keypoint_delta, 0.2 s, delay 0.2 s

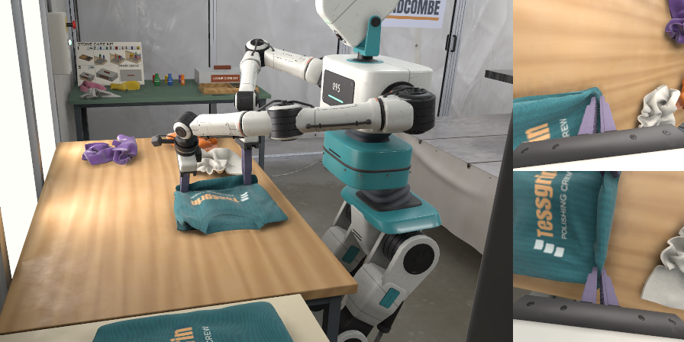R -17 580 1516, 3 99 -10, -27 10 96, 7. L -212 581 1452, -12 89 45, -24 -46 85, 7. Base. Camera 606, 1 34 94, 100 -3 0

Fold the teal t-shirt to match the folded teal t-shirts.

R500485500507496473491502530 L502487495489481534509518466 B500500500
